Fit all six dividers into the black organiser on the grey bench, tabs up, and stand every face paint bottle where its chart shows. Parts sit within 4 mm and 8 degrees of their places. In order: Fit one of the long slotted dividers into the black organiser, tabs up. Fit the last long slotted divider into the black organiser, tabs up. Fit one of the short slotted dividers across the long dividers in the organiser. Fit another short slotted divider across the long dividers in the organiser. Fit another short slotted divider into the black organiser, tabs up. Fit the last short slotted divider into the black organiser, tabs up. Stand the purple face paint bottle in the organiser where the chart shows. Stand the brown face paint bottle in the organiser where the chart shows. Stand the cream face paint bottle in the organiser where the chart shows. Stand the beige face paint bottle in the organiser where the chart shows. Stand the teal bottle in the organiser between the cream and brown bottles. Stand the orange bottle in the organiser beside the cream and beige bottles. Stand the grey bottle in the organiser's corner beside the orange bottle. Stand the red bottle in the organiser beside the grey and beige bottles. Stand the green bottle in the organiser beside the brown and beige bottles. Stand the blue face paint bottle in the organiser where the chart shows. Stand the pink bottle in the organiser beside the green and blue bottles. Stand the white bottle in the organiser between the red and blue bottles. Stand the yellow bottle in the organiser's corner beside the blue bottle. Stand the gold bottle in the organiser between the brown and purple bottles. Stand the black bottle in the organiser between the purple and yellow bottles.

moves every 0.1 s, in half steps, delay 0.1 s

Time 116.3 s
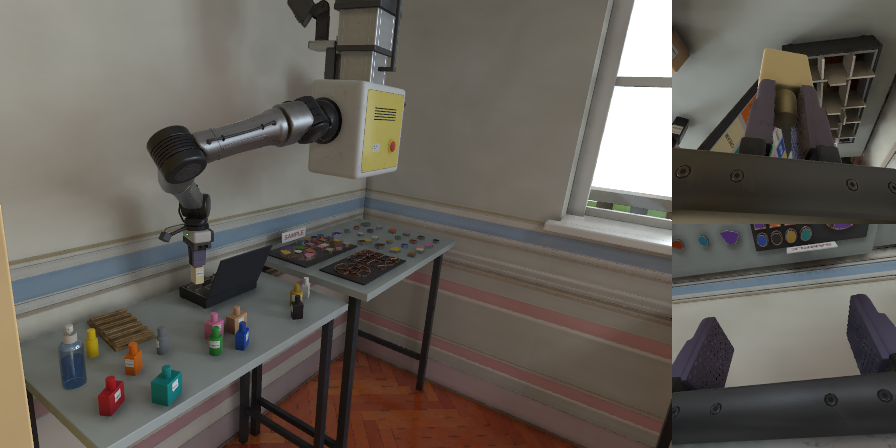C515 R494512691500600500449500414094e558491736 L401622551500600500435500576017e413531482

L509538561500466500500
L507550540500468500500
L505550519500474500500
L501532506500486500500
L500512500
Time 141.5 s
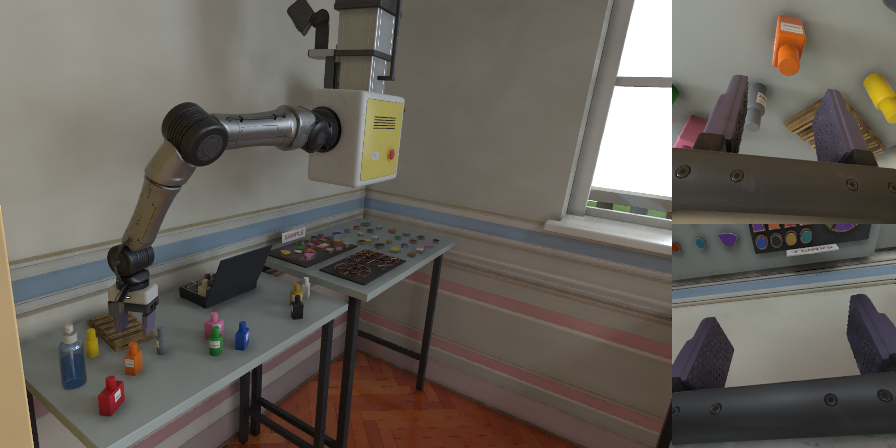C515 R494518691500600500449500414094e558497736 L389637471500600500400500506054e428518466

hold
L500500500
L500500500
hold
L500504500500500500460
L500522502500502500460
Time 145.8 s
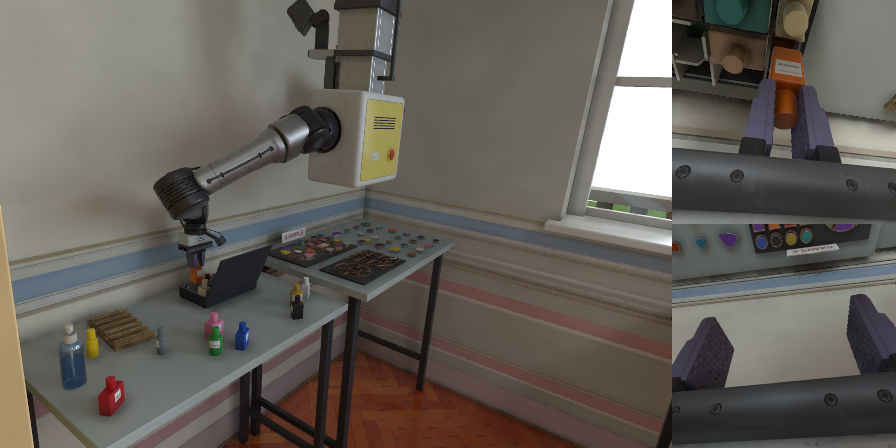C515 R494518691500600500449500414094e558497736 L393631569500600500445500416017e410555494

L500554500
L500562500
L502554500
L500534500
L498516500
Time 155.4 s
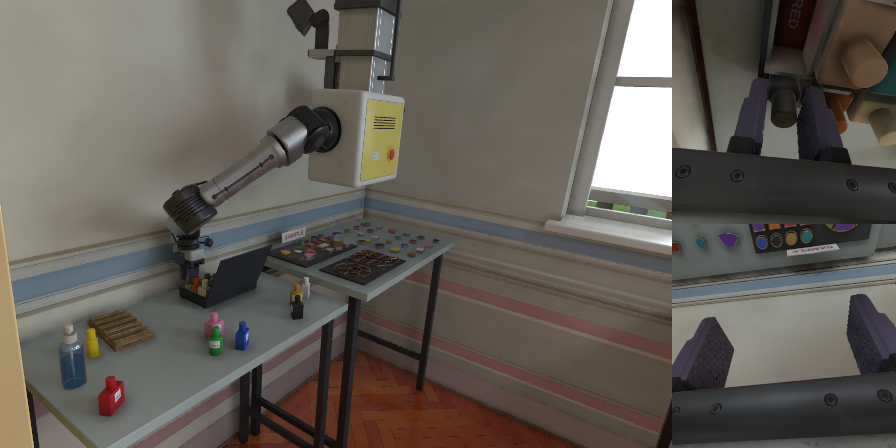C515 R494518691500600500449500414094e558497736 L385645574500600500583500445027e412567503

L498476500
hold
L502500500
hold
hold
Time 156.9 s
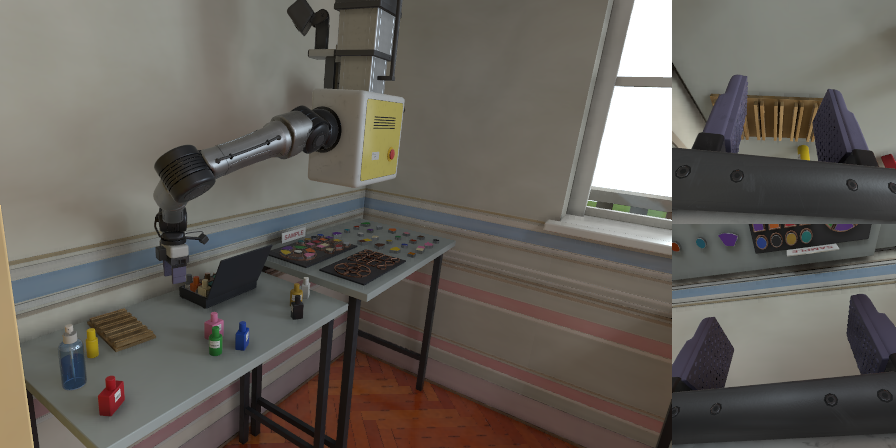C515 R494518691500600500449500414094e558497736 L387630536500600500564500423055e419539476

L504498391500522500500
L506498391500522500500
L506500391498522500500
L506500391498522500500
L506500391500522500500
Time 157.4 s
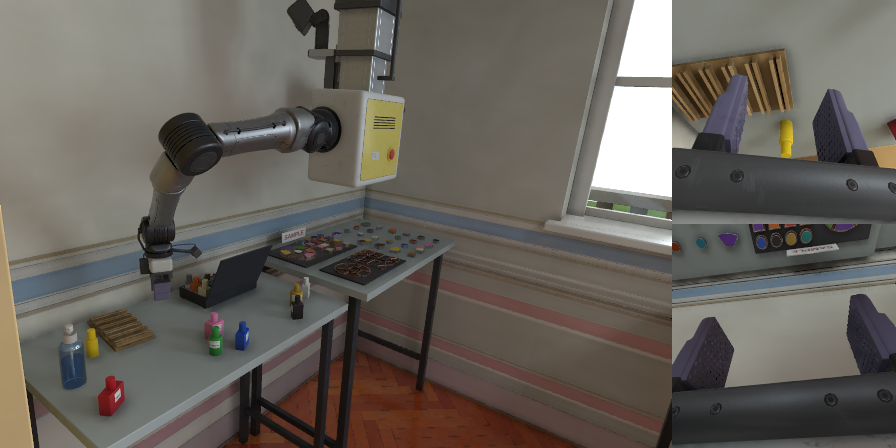C515 R494518691500600500449500414094e558497736 L388630507500600500547500412055e425522468

L506500391500522500500
L506502391500522500500
L506502391500522500500
L506502391500522500500
L503502393500524500500
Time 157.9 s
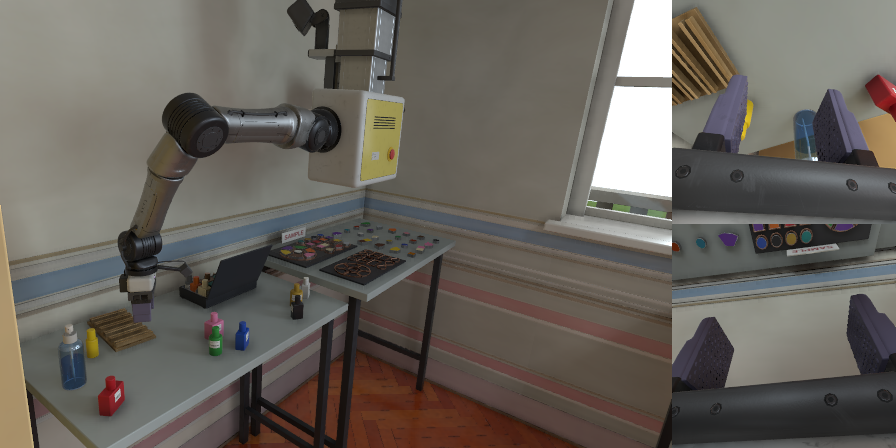C515 R494518691500600500449500414094e558497736 L390630478500600500529500404055e429513466

L503506393500524500500
L504510391500522500500
L503516393500522500500
L504524399500524500500
L502538421498522502500
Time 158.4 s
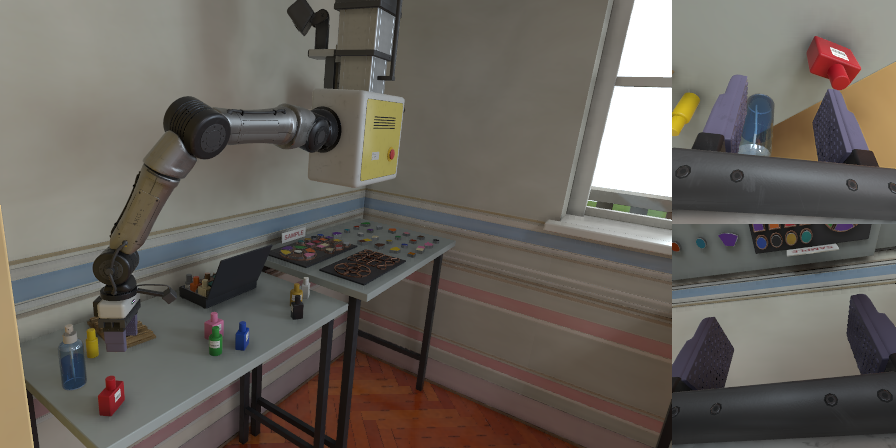C515 R494518691500600500449500414094e558497736 L391632450500600501510501400055e429516465

L502546445498516502500
L503534474500510500500
hold
hold
L500500500
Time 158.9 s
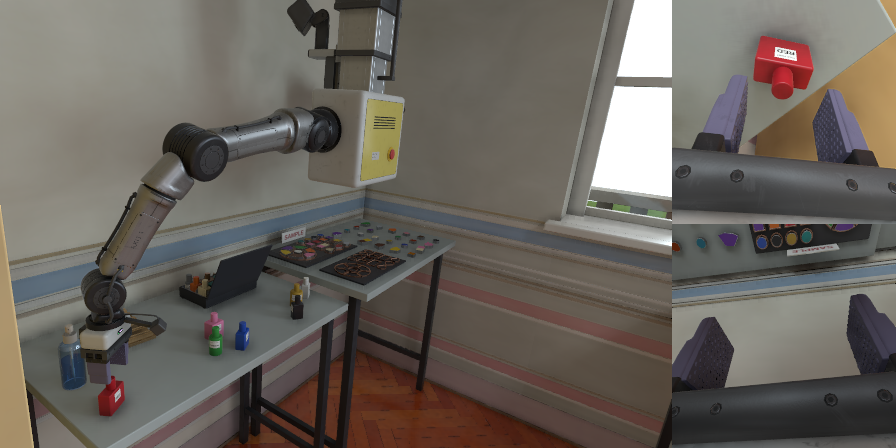C515 R494518691500600500449500414094e558497736 L392640437500600500497500400055e428527467

L500504502500500500460
L500522502500502500460
L498540502500504500460
L499542504
L500530502500502500460
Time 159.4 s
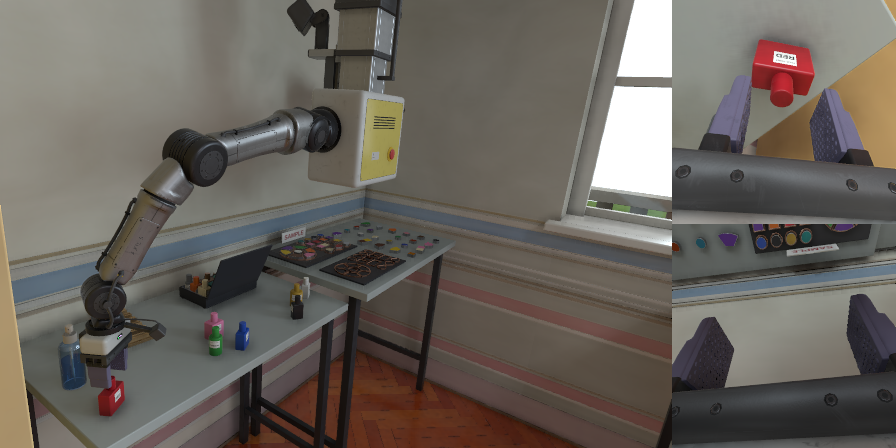C515 R494518691500600500449500414094e558497736 L391644437500600500496500400045e427531468

L498512498498500500464
L500504500
hold
hold
hold
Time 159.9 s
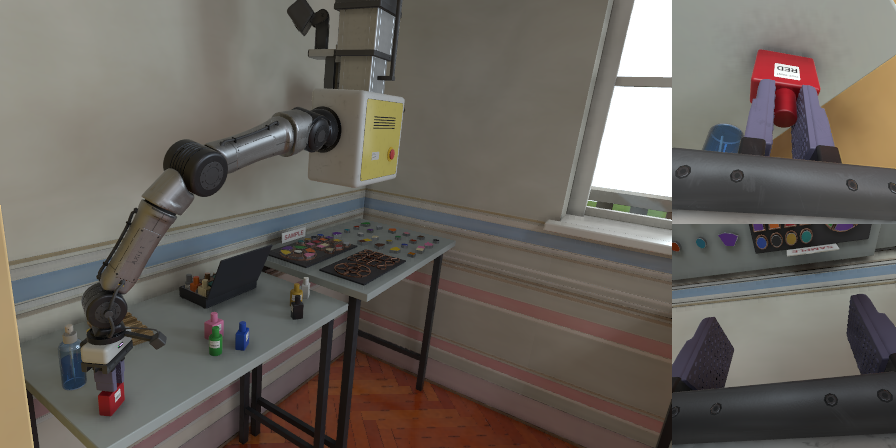C515 R494518691500600500449500414094e558497736 L391648437500600500495500400017e427535469

hold
L501468508500504500500
L503436519500506500500
L501416537500508500500
L505420562502510500500
L507430583502510500500
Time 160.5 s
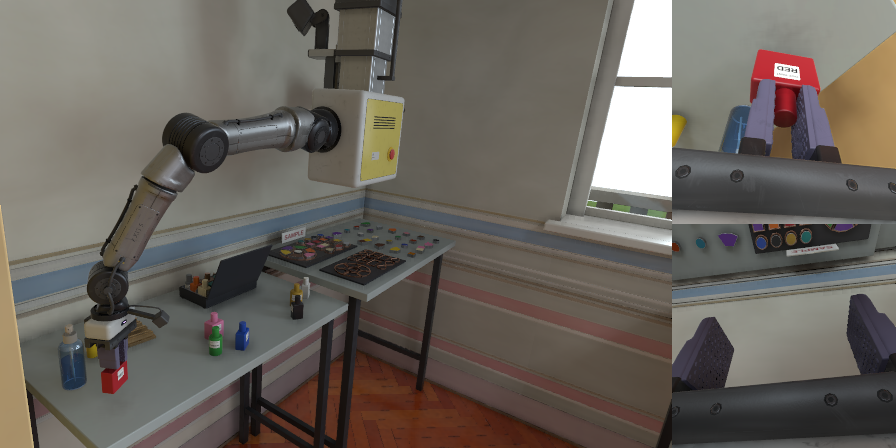C515 R494518691500600500449500414094e558497736 L392635443500600499491499400017e428522466

L508442591502510498500
L506452599500510498500
L505462605500510500500
L505472607502510500500e502474502
L505478607502510498500
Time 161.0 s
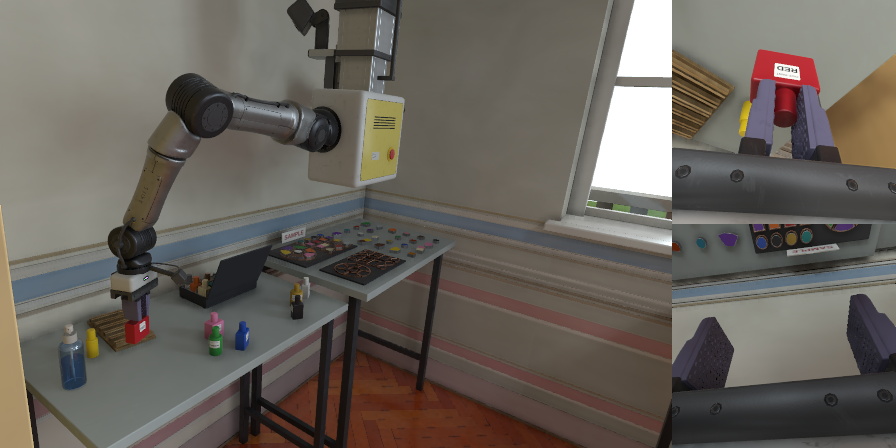C515 R494518691500600500449500414094e558497736 L393622468500600500481500402017e431504465

L502482608500510500500
L500488608500510500500
L498494609500510500500
L498496609500510500500
L498498609502510500500
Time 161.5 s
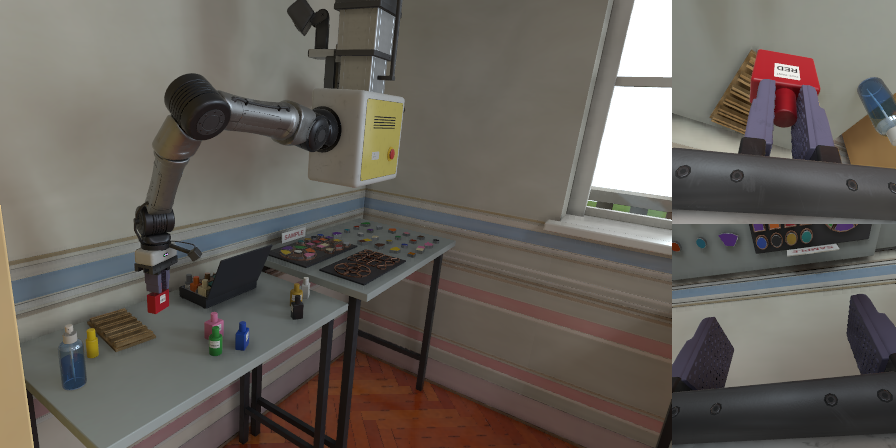C515 R494518691500600500449500414094e558497736 L394618496500600499472499404017e430504466

L498500608502510500500
L498502608500510500500
L498504609500510500500
L498504609500510498500
L498502609500510498500
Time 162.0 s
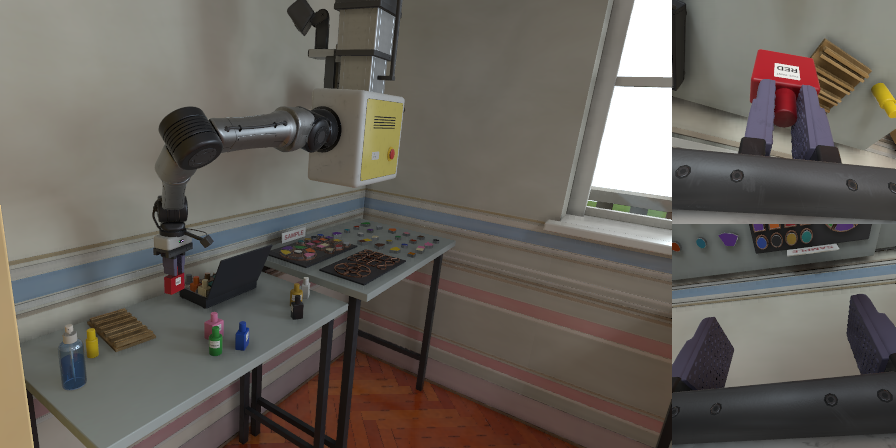C515 R494518691500600500449500414094e558497736 L393619525500600500464500407017e425520468

L497502607500510500500
L498502608502510500500
L498502608502510500500
L498504609500510500500e465580567
L498508609500510500500
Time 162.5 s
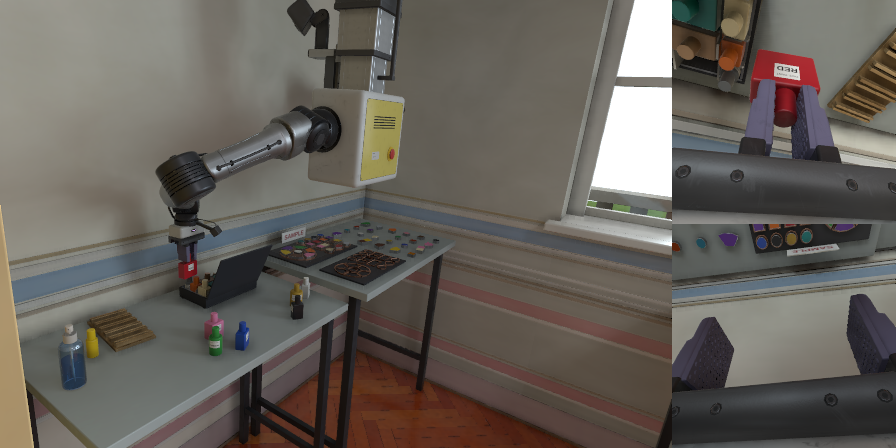C515 R494518691500600500449500414094e558497736 L392619554500600500455501411017e418544479

L498514608500510500500
L500528602500510500500
L499542593500510500500
L500556567500510502500
L501560539500508502500
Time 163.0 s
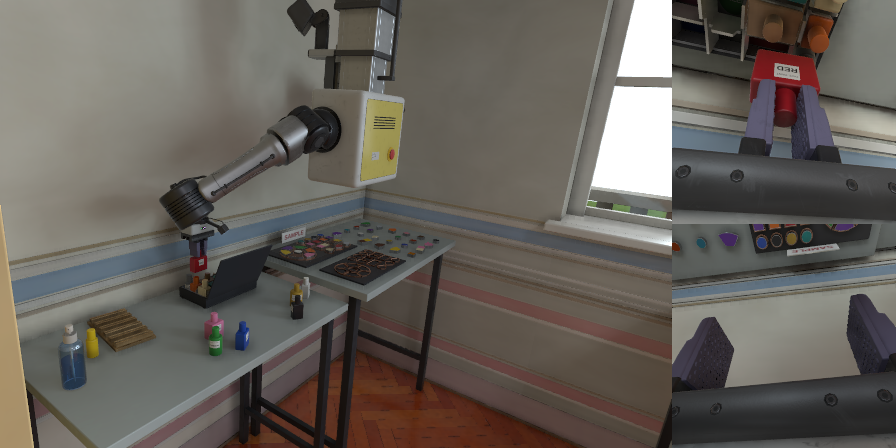C515 R494518691500600500449500414094e558497736 L392626580501600500447500415017e411563500

L499540514
L500514502
hold
hold
L500500500
hold
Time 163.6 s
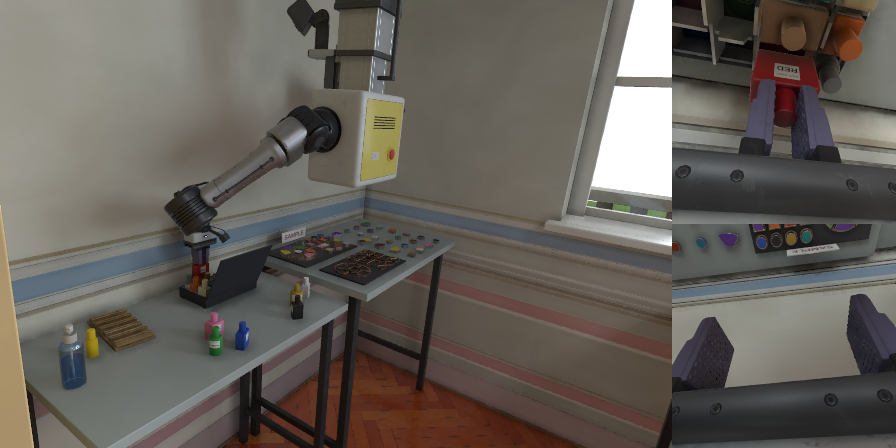C515 R494518691500600500449500414094e558497736 L392633583500600500445500416017e411569506

L500508500
L500522500
L500538500
L500550500
L500550500
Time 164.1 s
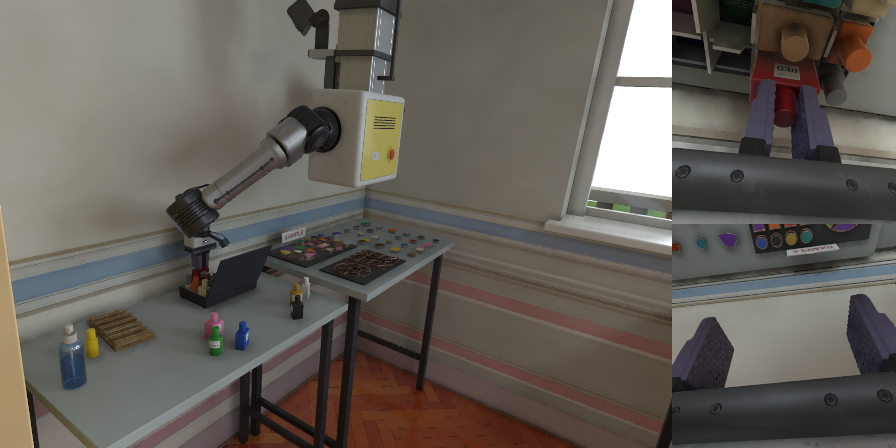C515 R494518691500600500449500414094e558497736 L392639583500600500445500416017e412570507

L500538500
L500520500500502500500
L500508500
hold
hold
L502500500500500500511
